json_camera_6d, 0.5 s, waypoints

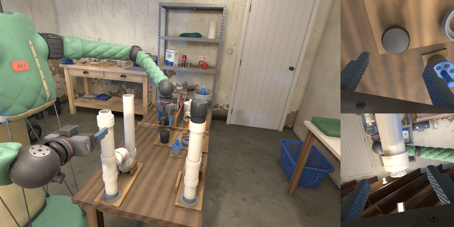R -248 52 607, 15 -27 95, -99 -5 14, 86. L -33 48 1195, -5 93 38, 80 26 -54, 82. Base. Camera 655, 5 -92 -38
{"right": {"position": [-0.248, 0.052, 0.607], "rotation": [-0.011, 0.960, 0.279, -0.988, -0.053, 0.144], "gripper": 0.086}, "left": {"position": [-0.033, 0.048, 1.195], "rotation": [0.600, -0.274, 0.752, 0.799, 0.262, -0.542], "gripper": 0.082}, "base": [0.000, 0.000, 0.000]}

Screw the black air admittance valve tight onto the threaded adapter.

{"right": {"position": [-0.237, 0.035, 0.672], "rotation": [-0.059, 0.937, 0.345, -0.975, -0.128, 0.181], "gripper": 0.086}, "left": {"position": [-0.032, 0.113, 1.238], "rotation": [0.541, -0.295, 0.788, 0.840, 0.241, -0.487], "gripper": 0.082}, "base": [0.000, 0.000, 0.000]}
